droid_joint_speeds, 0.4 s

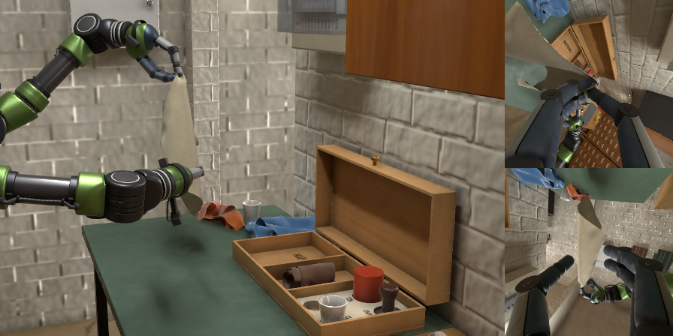R joints 12 -23 106 99 -45 150, 439 -82 254, 33 93 -18, -92 28 -26, 43, tips 0 -31 145, 12 29 146, -12 30 147. L joints 11 -9 141 62 -63 138, 502 131 452, 60 -48 -64, 47 -44 76, 0, tips 0 4 145, 12 -4 148, -12 -5 147. Torso joints 773. Base. Camera 109 -1396 586, 35 91 -23, 93 -36 0

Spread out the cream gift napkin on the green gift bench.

[0.00, 0.00, 0.00, 0.00, 0.00, 0.00, 0.66, 0.000, 0.000, 0.000, 0.000, 0.000, 0.000, 0.000, 0.000, 0.000, -0.04, 0.04, 0.00, 0.02, -0.22, -0.59, 1.00, 0.000, 0.000, 0.000, 0.000, 0.000, 0.000, 0.000, 0.000, 0.000, 0.000, 0.000, 0.000, 0.000]
